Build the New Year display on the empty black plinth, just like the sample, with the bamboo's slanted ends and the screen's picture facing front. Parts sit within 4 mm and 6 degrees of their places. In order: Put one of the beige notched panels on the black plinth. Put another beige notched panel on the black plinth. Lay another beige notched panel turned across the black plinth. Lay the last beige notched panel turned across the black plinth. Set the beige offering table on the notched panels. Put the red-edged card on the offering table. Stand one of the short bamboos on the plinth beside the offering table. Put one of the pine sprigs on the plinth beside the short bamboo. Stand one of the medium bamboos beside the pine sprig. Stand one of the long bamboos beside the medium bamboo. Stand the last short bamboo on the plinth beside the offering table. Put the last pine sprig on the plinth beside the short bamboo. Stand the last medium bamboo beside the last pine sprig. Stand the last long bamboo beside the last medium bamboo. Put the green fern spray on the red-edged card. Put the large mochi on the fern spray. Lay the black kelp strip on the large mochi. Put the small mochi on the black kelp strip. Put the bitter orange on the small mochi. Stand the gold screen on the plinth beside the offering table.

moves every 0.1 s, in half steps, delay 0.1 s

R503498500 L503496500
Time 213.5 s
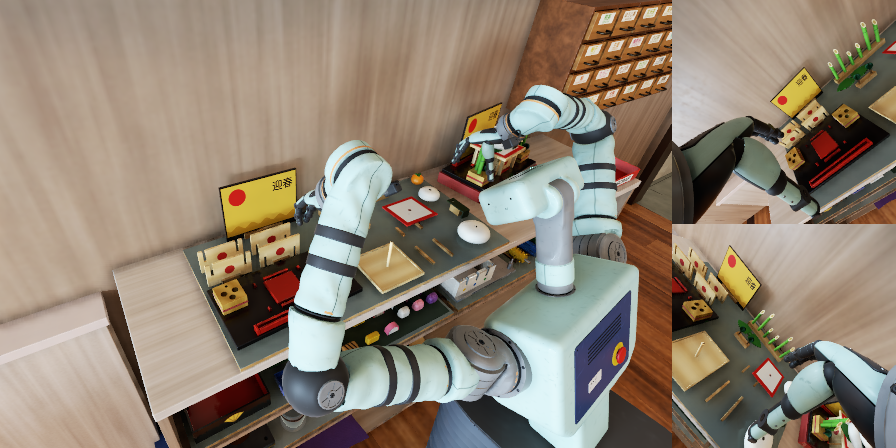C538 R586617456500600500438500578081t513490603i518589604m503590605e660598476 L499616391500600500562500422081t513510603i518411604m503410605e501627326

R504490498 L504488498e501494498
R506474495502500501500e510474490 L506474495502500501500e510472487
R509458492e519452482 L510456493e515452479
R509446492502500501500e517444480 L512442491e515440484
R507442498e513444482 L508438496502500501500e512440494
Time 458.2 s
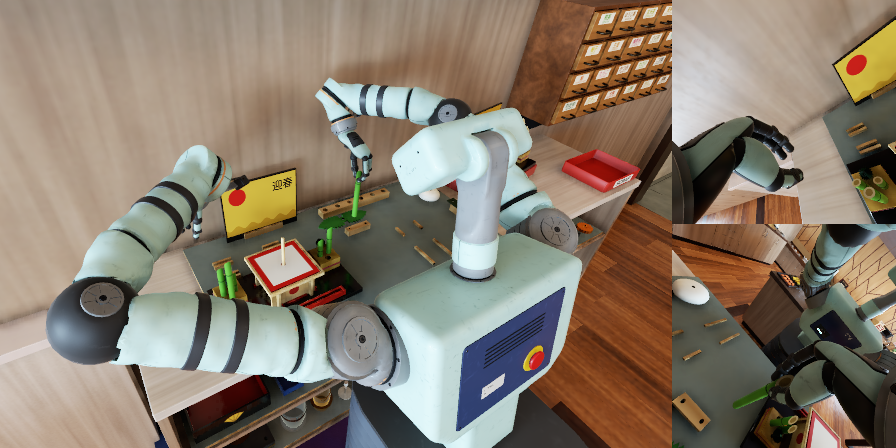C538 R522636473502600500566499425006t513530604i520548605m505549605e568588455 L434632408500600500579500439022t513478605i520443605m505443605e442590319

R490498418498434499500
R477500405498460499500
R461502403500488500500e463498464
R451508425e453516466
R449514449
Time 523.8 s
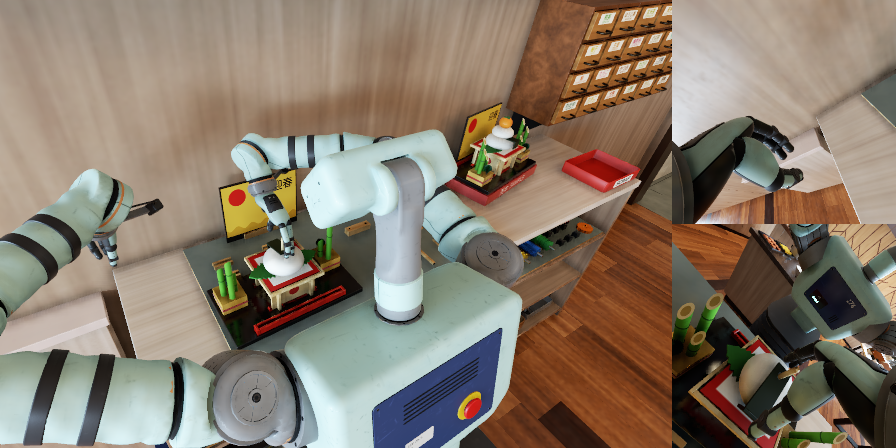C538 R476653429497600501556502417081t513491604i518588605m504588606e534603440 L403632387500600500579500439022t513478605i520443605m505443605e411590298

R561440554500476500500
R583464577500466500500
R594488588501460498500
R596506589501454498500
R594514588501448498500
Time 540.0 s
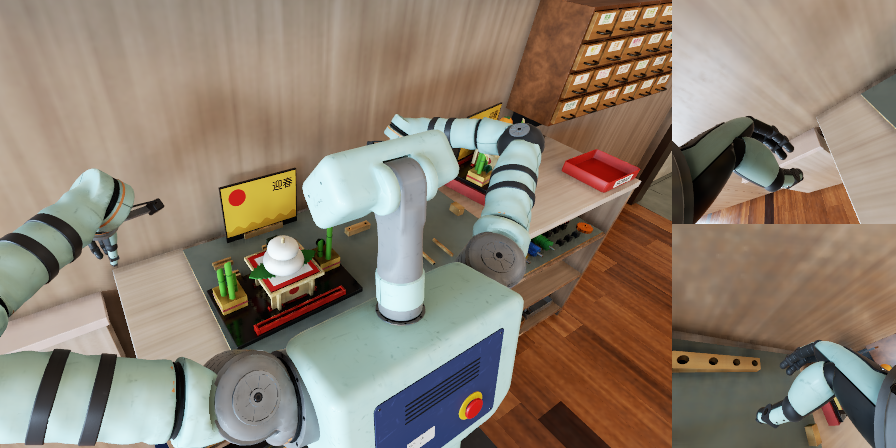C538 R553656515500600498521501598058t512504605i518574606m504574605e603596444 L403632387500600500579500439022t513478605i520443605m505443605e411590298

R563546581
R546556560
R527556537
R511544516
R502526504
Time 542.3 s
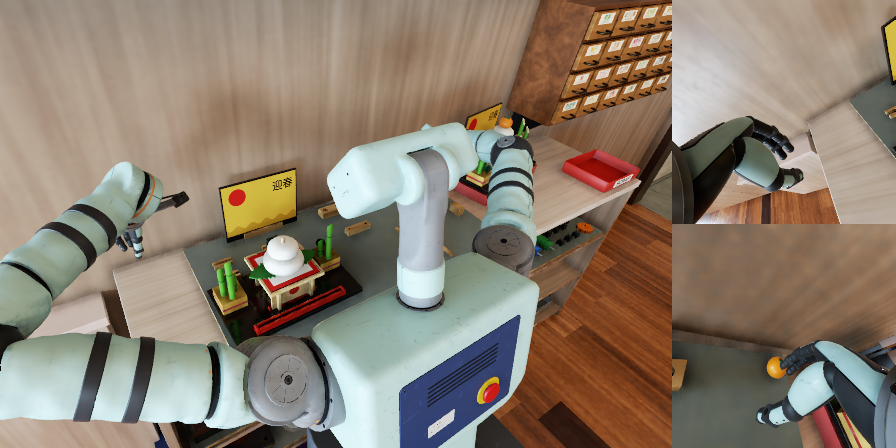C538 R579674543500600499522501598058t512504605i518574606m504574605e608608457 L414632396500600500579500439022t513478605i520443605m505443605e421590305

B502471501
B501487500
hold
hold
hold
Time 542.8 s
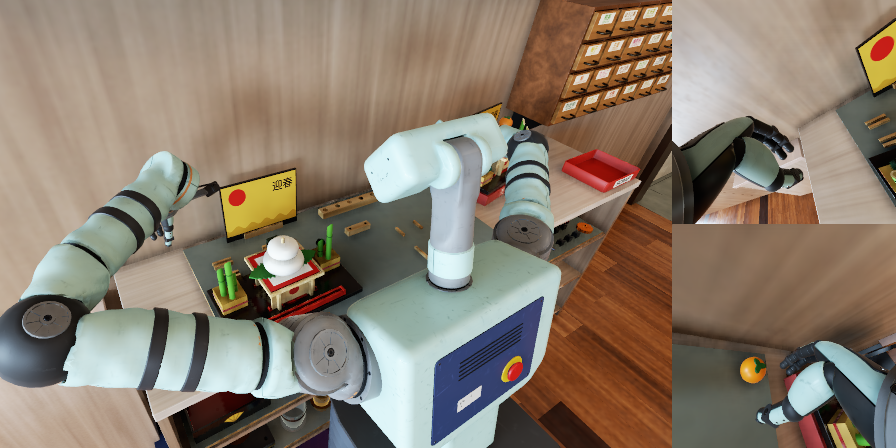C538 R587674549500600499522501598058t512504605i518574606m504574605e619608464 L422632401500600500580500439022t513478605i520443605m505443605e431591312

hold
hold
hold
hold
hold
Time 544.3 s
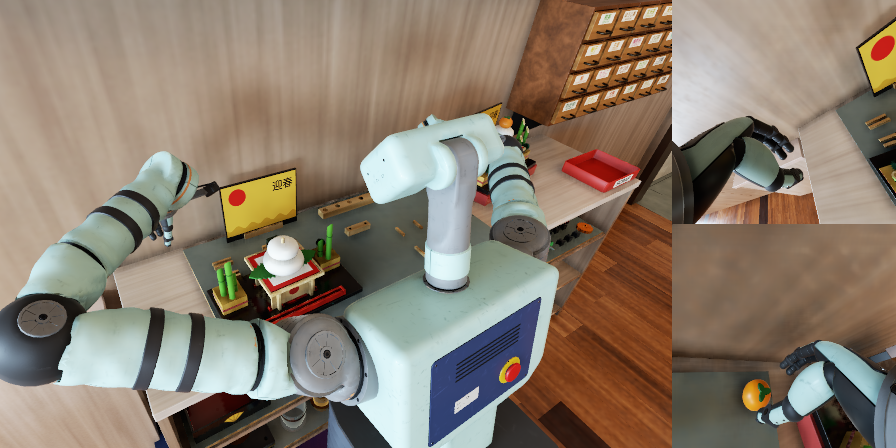C538 R582675557500600499522501598058t512504605i518574606m504574605e608613468 L422632402500600500579500439022t513478605i520443605m505443605e431590313

hold
R502498497
R502498497
hold
hold
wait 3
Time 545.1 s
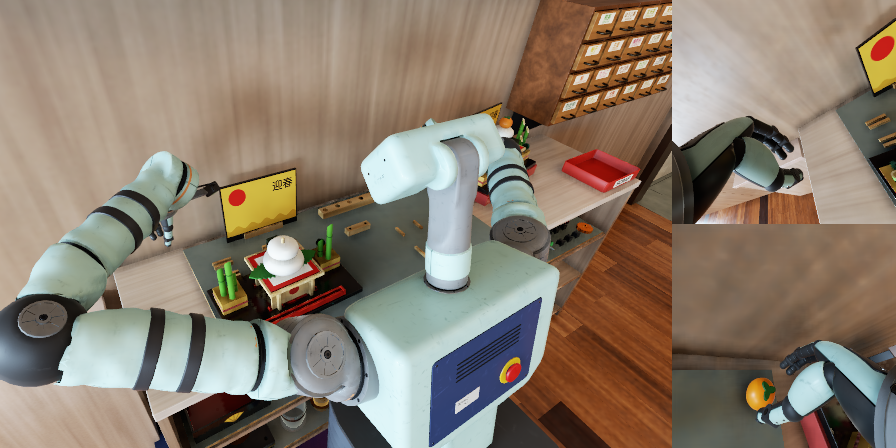C538 R582677557500600499522501598058t512504605i518574606m504574605e607615468 L422632402500600500580500439022t513478605i520443605m505443605e431590312

R502496497
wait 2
R502510497502500501500
R502524497
R502532497
R502536497
R500530496
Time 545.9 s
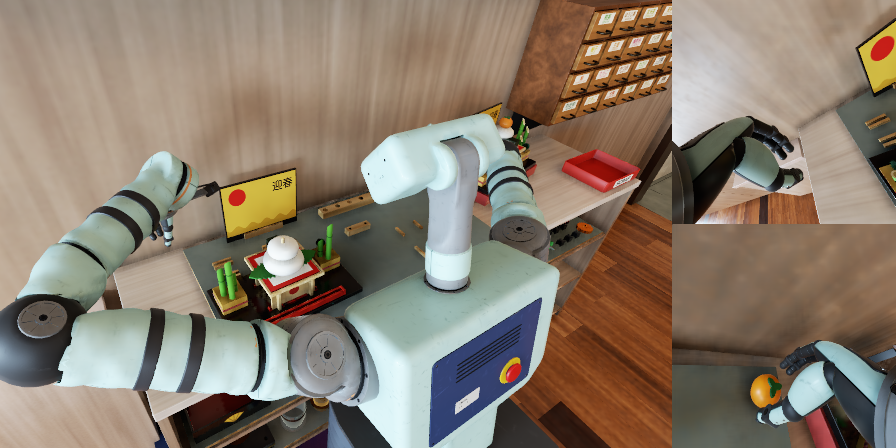C538 R582682557499600500522500598058t512504605i518574606m504574605e607617469 L423632402500600500580500439022t513478605i520443605m505443605e431590312

R500518496
R501506498
hold
hold
R500496496i500499499m500497500
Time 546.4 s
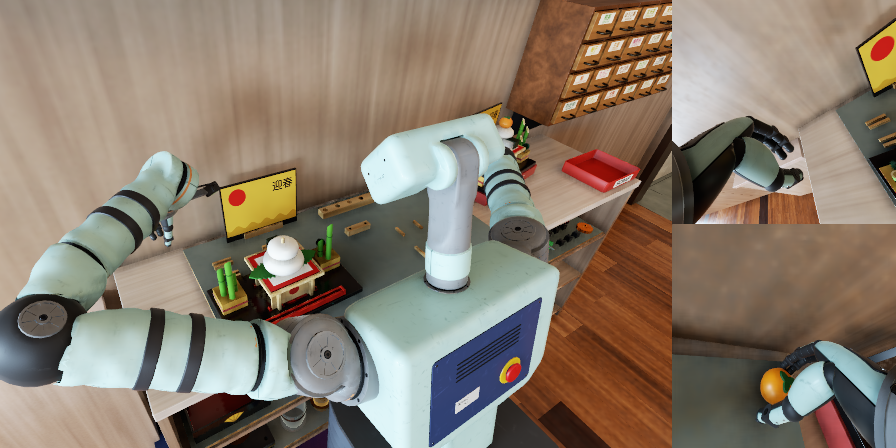C538 R582688558499600500522500598058t512504605i518574606m504574605e606620469 L423632402500600500580500439022t513478605i520443605m505443605e431590312

Rt500502499i500497499m500495500
Ri500496500m500495500
Rt500503499i500494500m500495500
Rt500505500i500494500m500495500
Rt500506500i500495500m500495500
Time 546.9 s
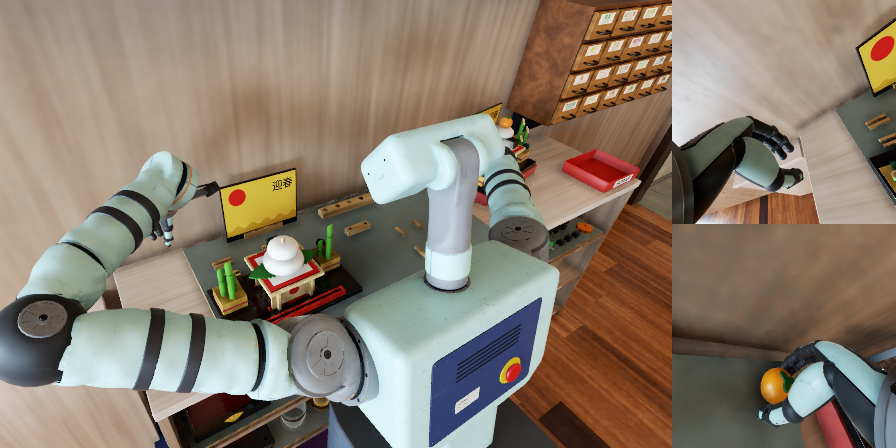C538 R582688557499600500522500598050t513507604i518569605m504569605e606620469 L423632402500600500580500439022t513478605i520443605m505443605e431590312

Rt500506500i500495500m500495500
Rt500505500i500495500m500495500
Rt500504500i500495500m500495500
Rt500499500i500501500m500495500
Rt500501500i500499500m499500500
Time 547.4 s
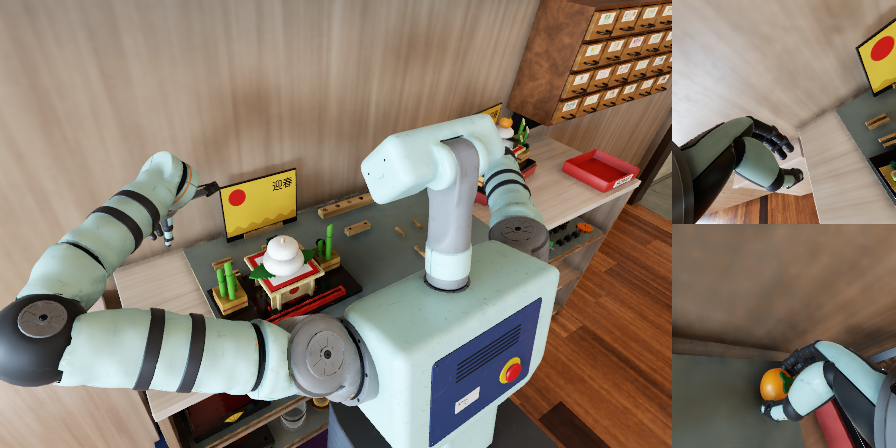C538 R582688557499600500522500598038t513512604i518563605m504562605e606620469 L423632402500600500580500439022t513478605i520443605m505443605e431590312

Rt500506500i500497500m500500499
Rt500508500
R500490496t500506500m500499500
R502482497m500498500
R501484498i500496499m500497500
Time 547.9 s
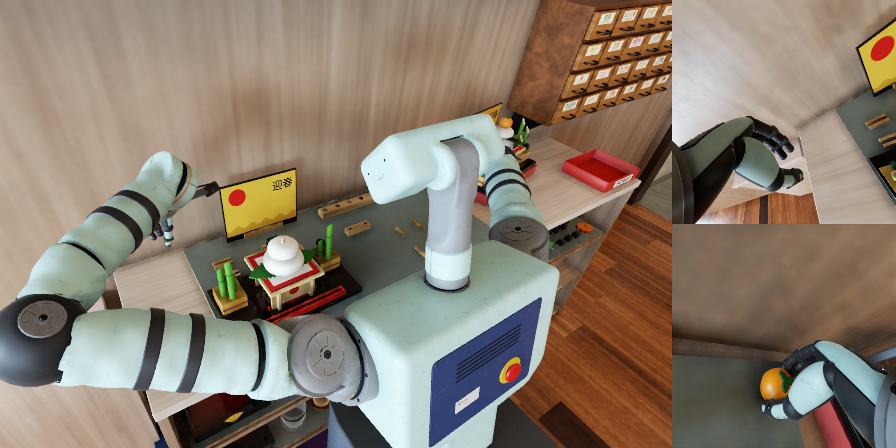C538 R582687557499600500522500598037t513513605i518564606m503562605e607620469 L422632402500600500580500439022t513478605i520443605m505443605e431590312

Rt500505499i500495499
Rt500506499
hold
hold
R500474493
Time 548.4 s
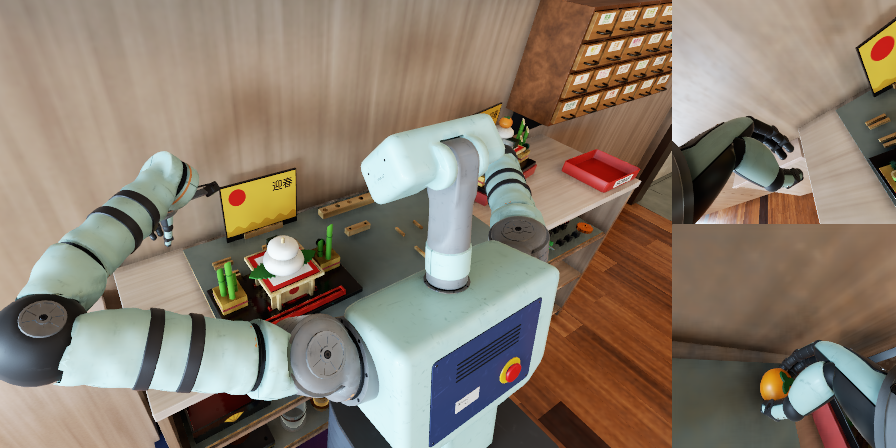C538 R582686558499600500522500598037t513513604i518563605m503561605e607619469 L422632402500600500580500439022t513478605i520443605m505443605e431590312

R495450488500498500500
R482428471500494500500
R467414450500490500500
R448418427500488500500t501507499
R436434411500484500500t501508499i499495499
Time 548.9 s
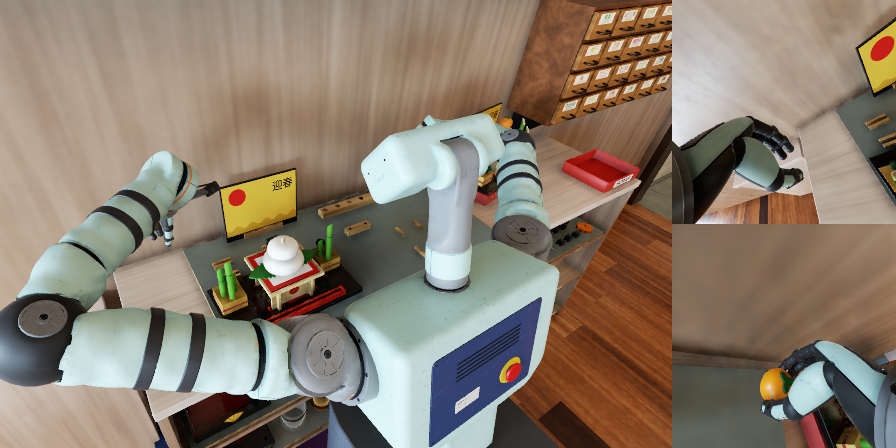C538 R577670550499600501517500599037t512513604i518563605m503561605e612608466 L423632402500600500580500439022t513478605i520443605m505443605e431590312

R429450404497480501500t501509499m500497499
R426460401497480501500
R424468397497478501500
R424472397497474501500t500508499e497470489
R424472397498472499500
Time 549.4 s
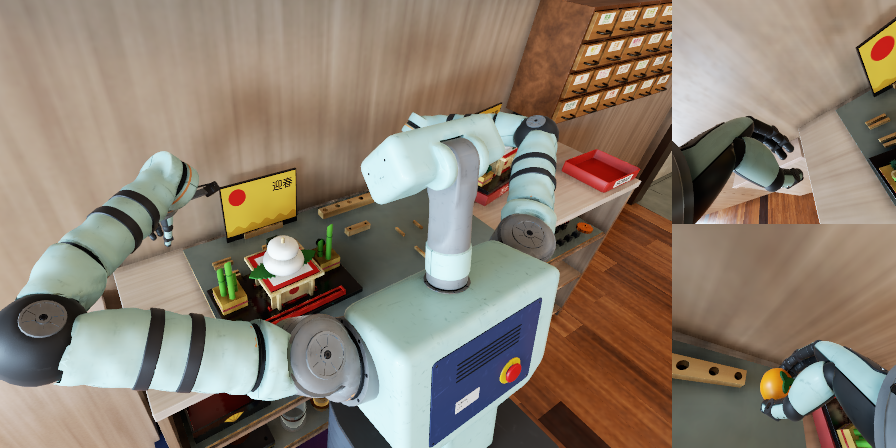C538 R556658524499600501497499600036t513513604i517563605m503561605e619597461 L422632402500600500580500439022t513478605i520443605m505443605e431590313

R424472397498472499500
R424474397497472501500
R424474397497470501500
R424474397498470499500
R422474396498470499500
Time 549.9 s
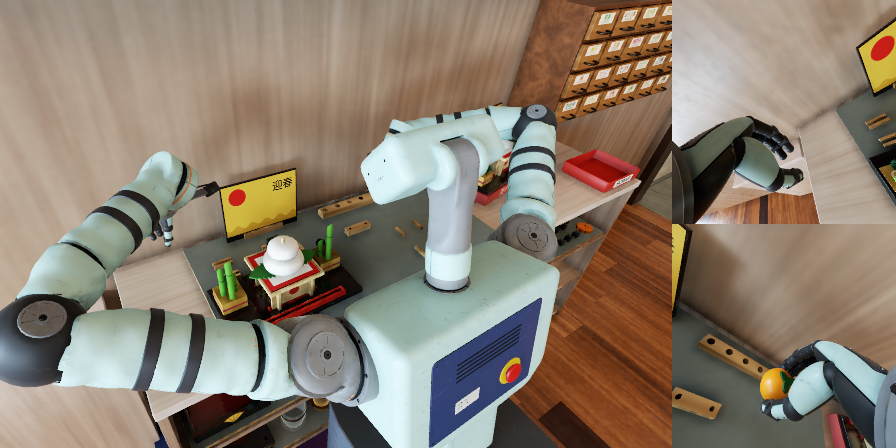C538 R535651496500600501470499596036t513513604i517563605m503561605e615590459 L422632402500600500580500439022t513478605i520443605m505443605e431590313

R424474397497470501500
R424474397499470502500
R424474397499472502500e434474494
R425474395497472501500
R425472395498474499500
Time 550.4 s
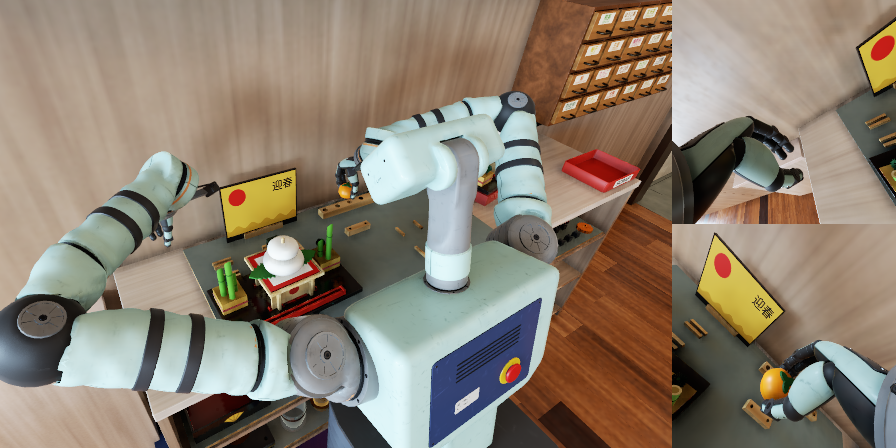C538 R513645468500600501446499584036t513513604i517563605m503561605e601583458 L422632402500600500580500439022t513478605i520443605m505443605e431590313

R424472397499476502500
R424474397499476502500
R426474398499478502500
R426474401499482502500
R430478403497486501500
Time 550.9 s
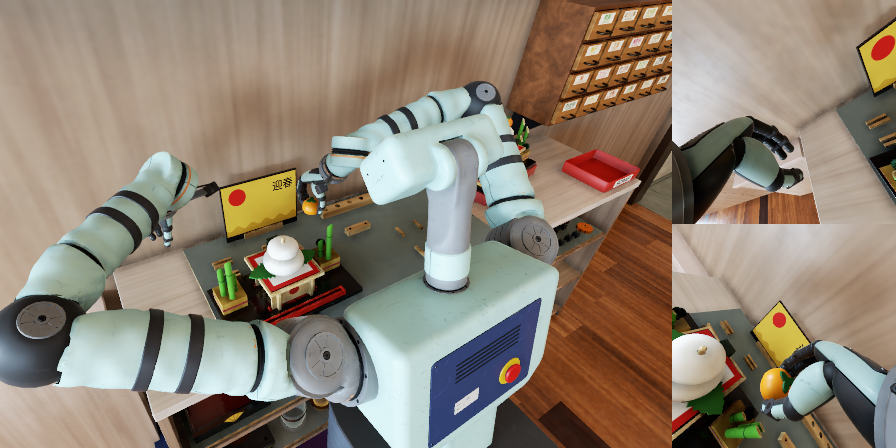C538 R491638441500600501429500570036t513513604i517563605m503561605e578577453 L422632402500600500580500439022t513478605i520443605m505443605e431590313

R442494417499488502500t499508499
R456510437499492502500
R475522464499496502500
R492526486
R500516496t500507500m501498500
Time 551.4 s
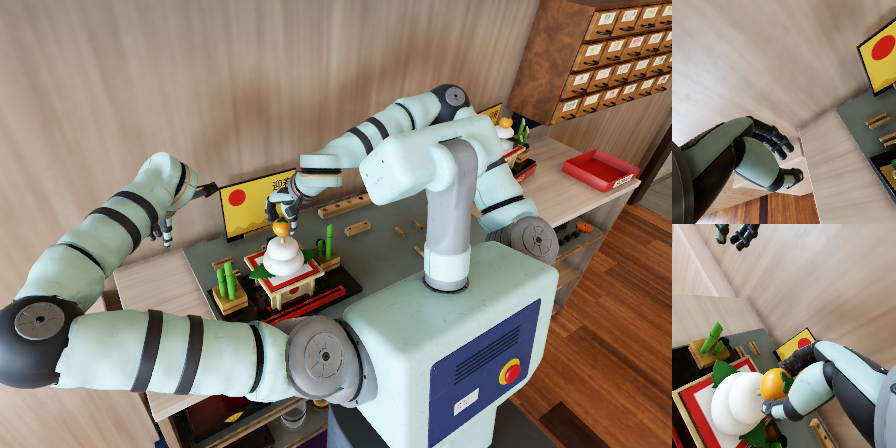C538 R478641424500600500424500565036t512513604i517563605m503561605e561577444 L422632402500600500580500439022t513478605i520443605m505443605e431590313

R503504499t500505500i500496500m501499500
hold
Rt500506499
hold
R503498499
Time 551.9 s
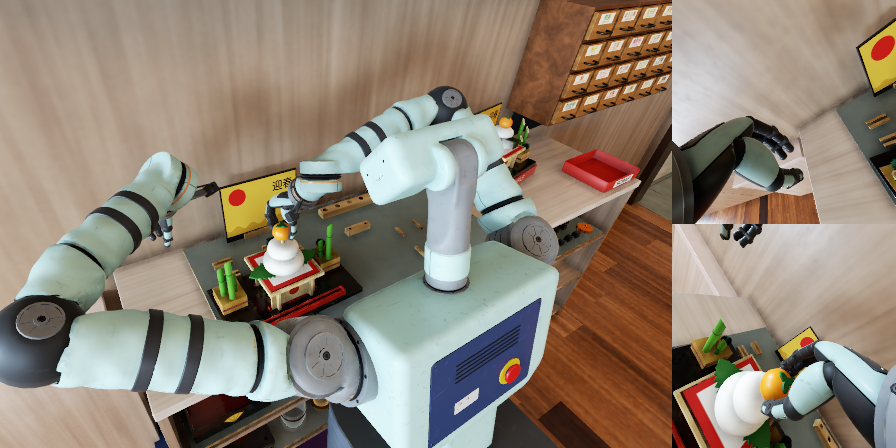C538 R478642424500600500424500565037t512513605i518563606m504561605e559578445 L422632402500600500580500439022t513478605i520443605m505443605e431590313

hold
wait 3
R504496500
hold
R503498502
hold
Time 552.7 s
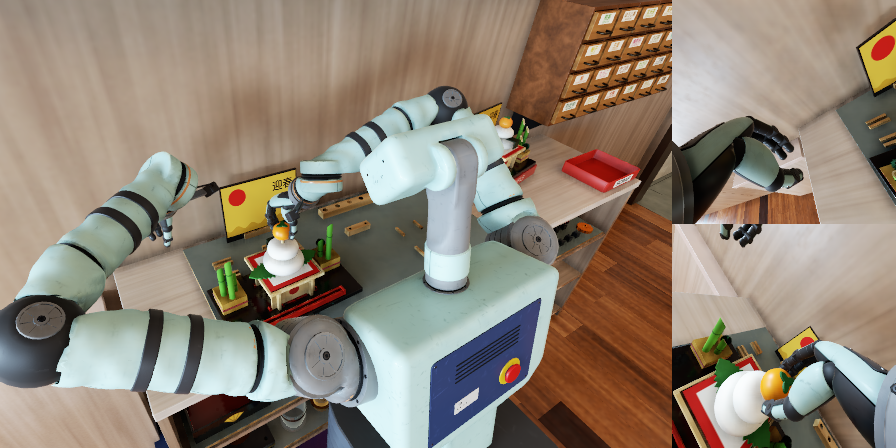C538 R478642424500600500424500565037t512513604i518563606m504562605e560578445 L422632402500600500580500439022t513478605i520443605m505443605e431590313

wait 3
R503498502t501506499
hold
hold
R503498499
R503500499
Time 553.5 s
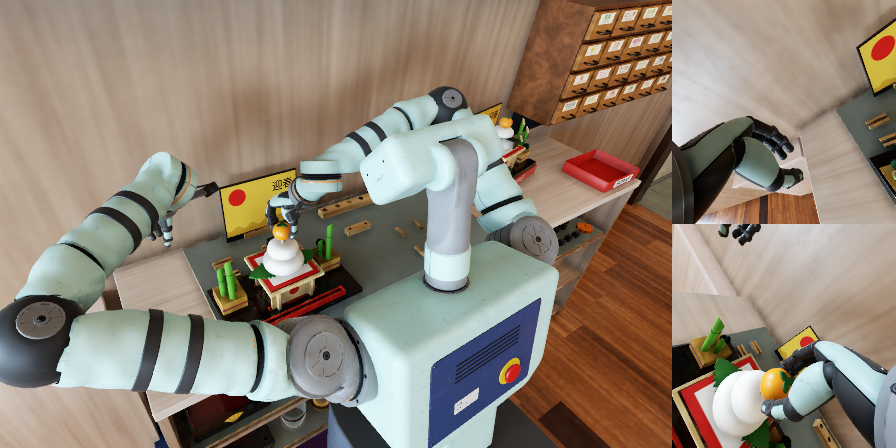C538 R478643425500600500424500565037t512513604i518563606m504562605e560578445 L422632402500600500580500439022t513478605i520443605m505443605e431590313

R503504499
R503506499
R503506499
R503506499
R504506498500502500500
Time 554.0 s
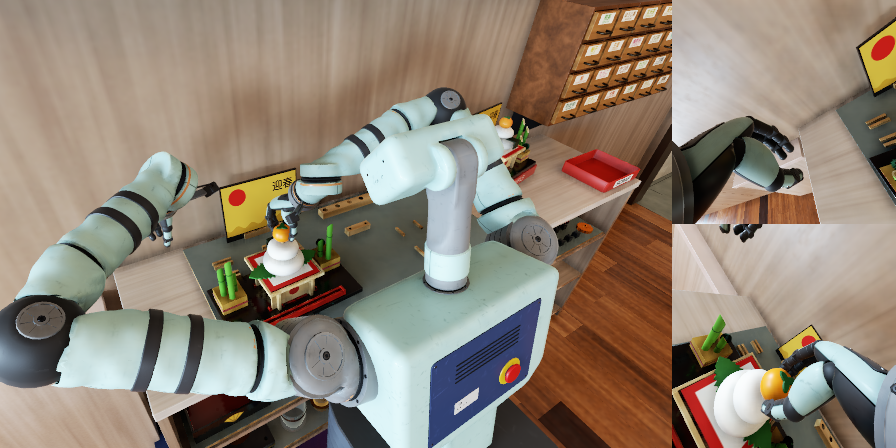C538 R478644425500600500424500565037t512513604i518563606m504562605e559579445 L422632402500600500580500439022t513478605i520443605m505443605e431590313

R505506499
R504504500
hold
R503498499502500501500
hold
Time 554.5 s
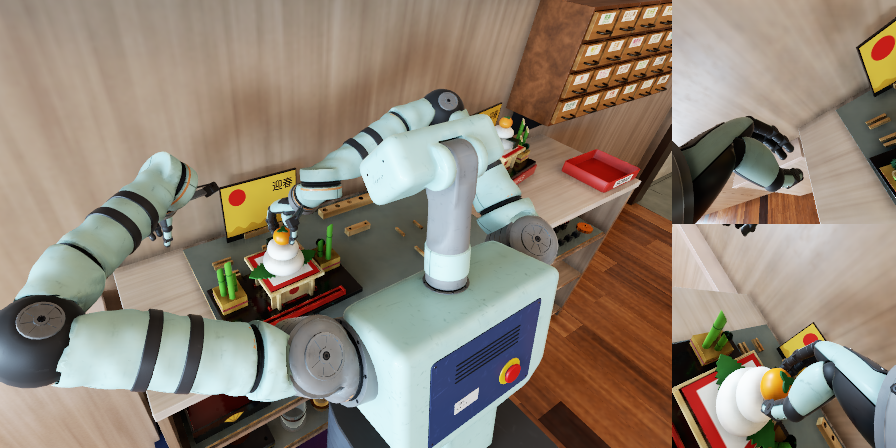C538 R479646425500600500424500565037t512513604i518563606m504562605e559580446 L422632402500600500580500439022t513478605i520443605m505443605e431590313

hold
Rt501504500i500497500m500499500
Rt500501500i500499500
Rt500499500i500501500m500501500
Rt500499500i500501500
Rt500498500i500502500m500503500
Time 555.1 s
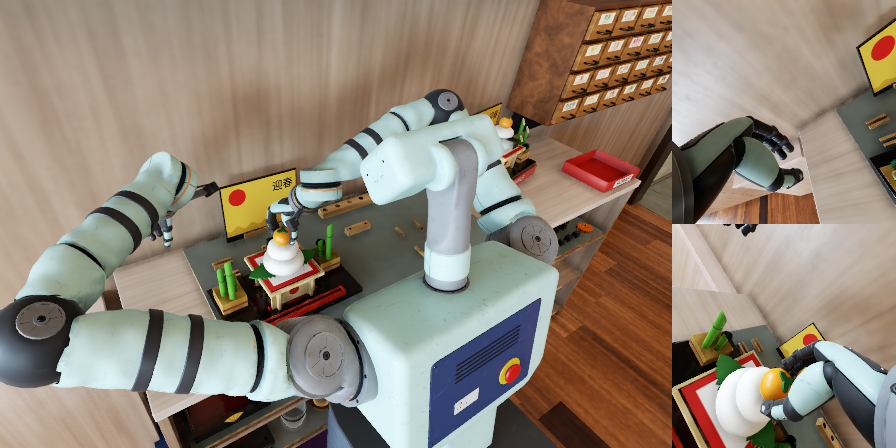C538 R479647425500600501424499565038t513512604i518564606m504562606e558580445 L422632402500600500580500439022t513478605i520443605m505443605e431590313

Rt500498500i500503500m500503500
Rt500495500i500507500m500508500
Rt500493500i500509500m500510500
Rt500495500
Ri500503499
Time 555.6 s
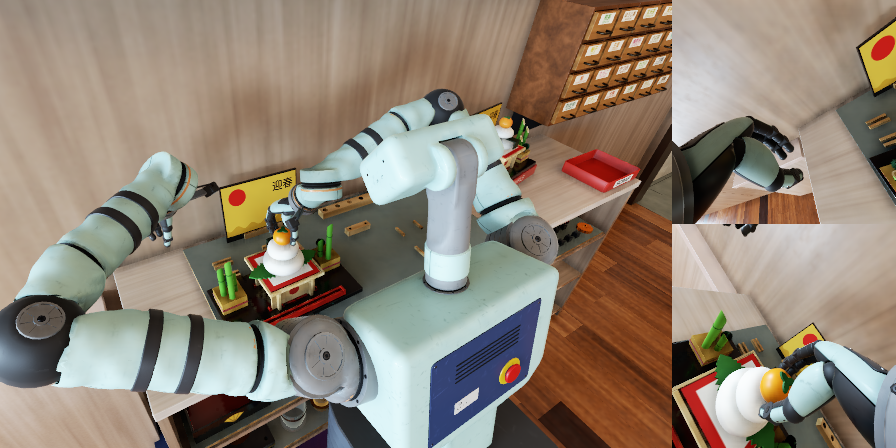C538 R479647425500600501424499565050t512508604i518570606m504569606e558580445 L422632402500600500580500439022t513478605i520443605m505443605e431590313

R503494499 L504494500
R503476499 L508480510
R504456500 L514468524500502500500
R511440504500502500500 L528474558502506501500
R521430515500504500500 L541486592501510503500
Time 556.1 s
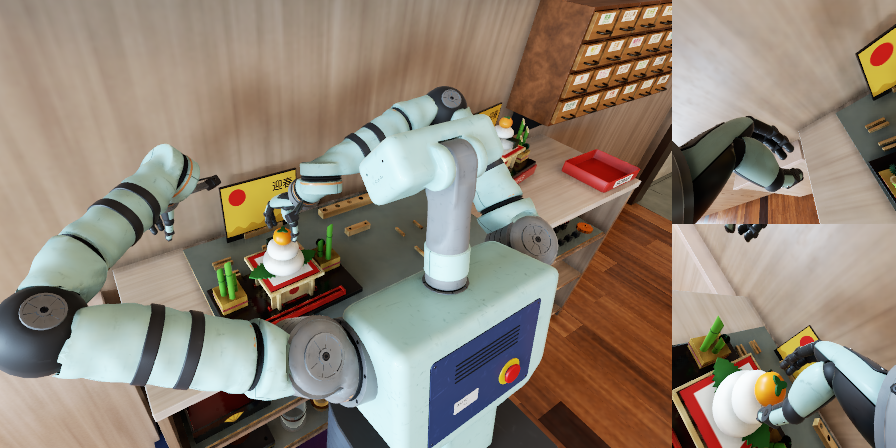C538 R479642425500600501424499565056t512505604i518573605m504574606e560577445 L423628404500600500579500439022t513478605i520443605m505443605e431588316

R548440537500508500500 L549496610501512503500
R572458559500510500500 L552504617503514502500
R588472571500514500500 L555506616505518503500
R597480576498520499500 L553504615505518503500e526492606
R600484578499524497500 L551504614505518503500
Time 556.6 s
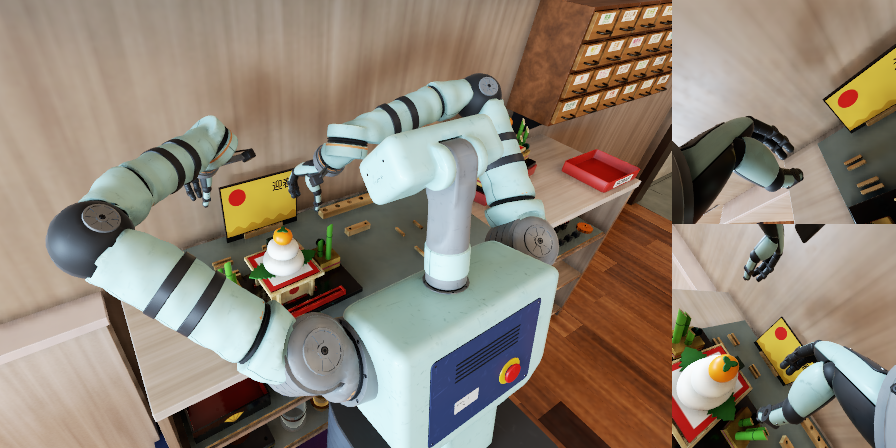C538 R493629437499600500430499571056t512505604i518573605m504574606e579572448 L436628434498600501571502430022t513478605i520443605m505443605e435580344

R600486578501524498500 L553506615505520503500
R599486580501526498500 L552508617506520501500
R598486581501528498500 L548508615506516501500
R598488579501528498500 L543512600506512501500
R598486579499526497500 L537516582504510500500
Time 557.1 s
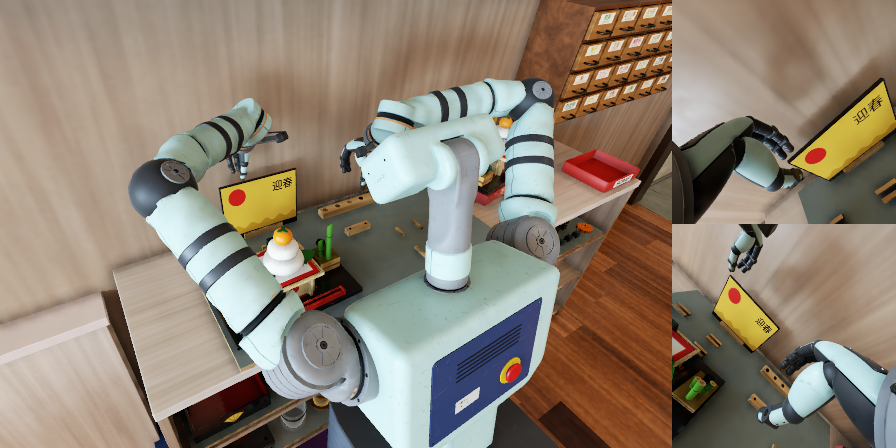C538 R520625459499600500449499586056t512505604i518573605m504574606e607575451 L450630466497600503558505419022t513478605i520443605m505443605e446583372

R599484577501526498500 L527522560503508502500
R599486577501526498500 L517528538
R596494578501522498500 L508530518
R591502575502518497500 L502526508503502499500
R577520562502514497500 L499516502
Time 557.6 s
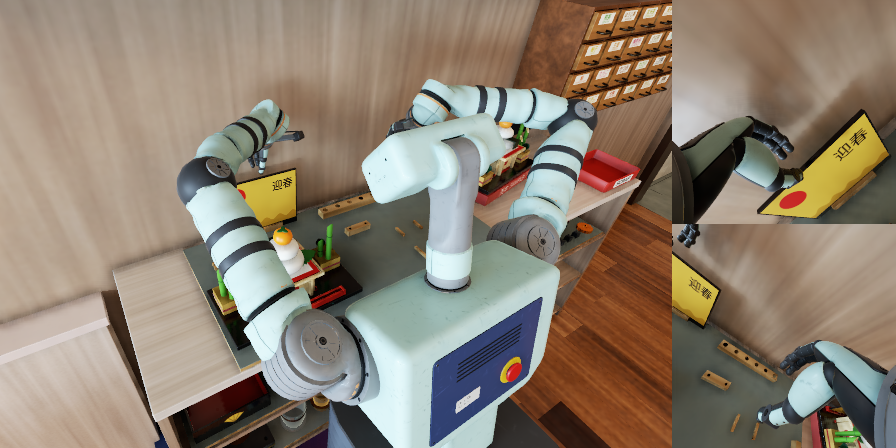C538 R548622480498600499470500595056t512505604i518573605m504574606e630584448 L457638481496600505554506416022t513478605i520443605m505443605e455590386

R557536545501510498500 L499504497
R532538524501506498500 L499500495502500501500
R512530507 L498498496
R501516498
R499502497
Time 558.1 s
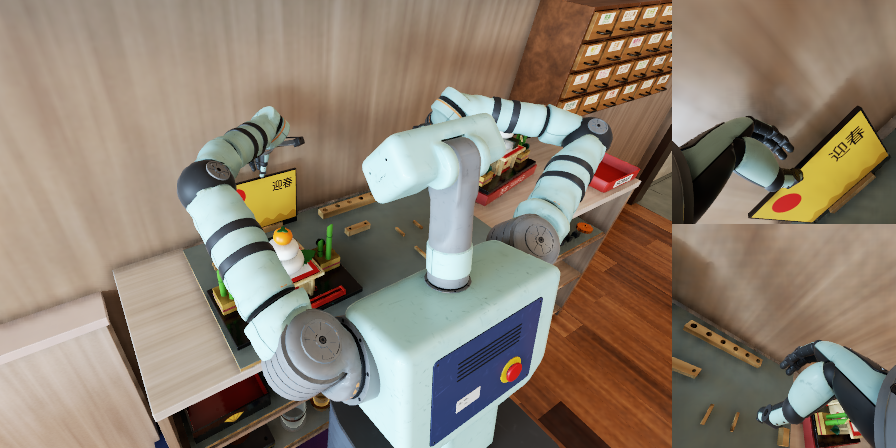C538 R561631491500600500477500597056t512505604i518573605m504574606e639591446 L457640482496600506553507415022t513478605i520443605m505443605e454592386

hold
hold
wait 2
R498496496
R496496495
hold
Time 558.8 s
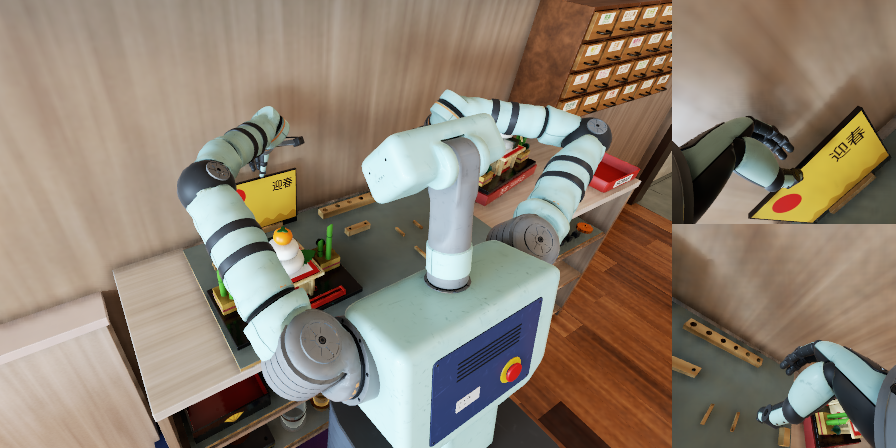C538 R561632491500600500478500597056t512505604i518573605m504574606e639591447 L457640482496600506553507415022t513478605i520443605m505443605e454592386

hold
hold
L500508496
L501522494
L499532495
L498534496
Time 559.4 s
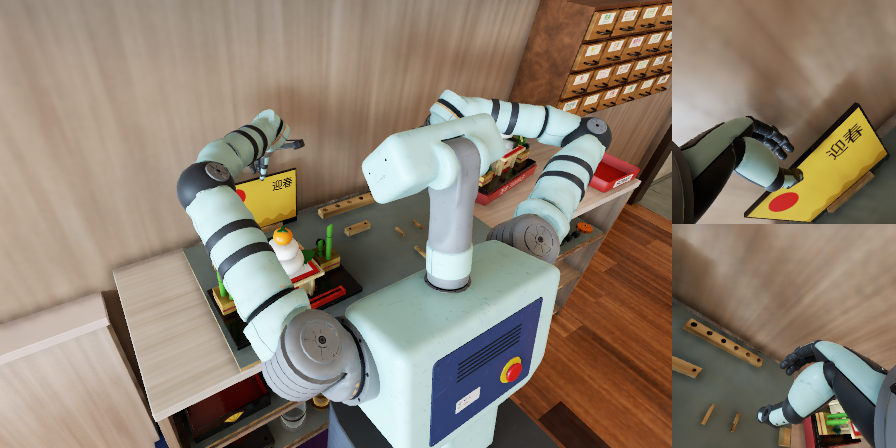C538 R561632491500600500477500597056t512505604i518573605m504574606e638591447 L457643482496600506553507415022t513478605i520443605m505443605e453593386

L500528496
L500518496
hold
L502500497
Lt500497500i500502500m500502500
